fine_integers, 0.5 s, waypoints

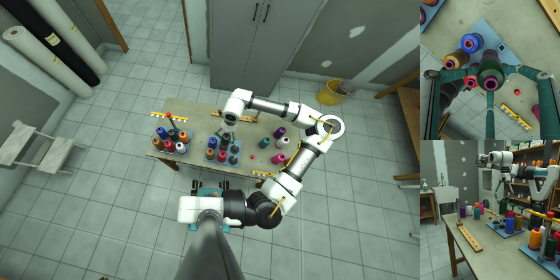R 412 -89 214, 0 0 -100, 10 -99 0, 48, tips 0 -29 199, 26 16 199, -27 16 199. Base. Camera 75 -5 1033, 36 2 -93, 3 -100 0
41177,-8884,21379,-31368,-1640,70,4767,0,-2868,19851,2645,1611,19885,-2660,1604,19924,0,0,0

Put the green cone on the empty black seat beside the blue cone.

41160,-8766,13243,-31504,-1644,76,3308,0,-925,19310,130,57,19017,-43,-56,19022,-5,16,0
